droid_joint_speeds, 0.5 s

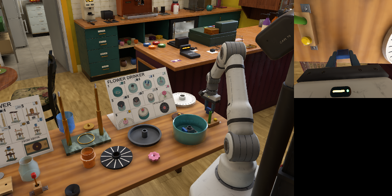R joints 49 39 98 0 43 -128, 428 -414 30, 0 0 -100, 98 -19 0, 39. Torso joints 394. Base. Camera -173 786 818, 61 -63 -48, -73 -69 -1

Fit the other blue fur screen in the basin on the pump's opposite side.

[-0.01, -0.18, 0.01, 0.02, 0.18, 0.01, 0.73, 0.000, 0.000, 0.000, 0.000]
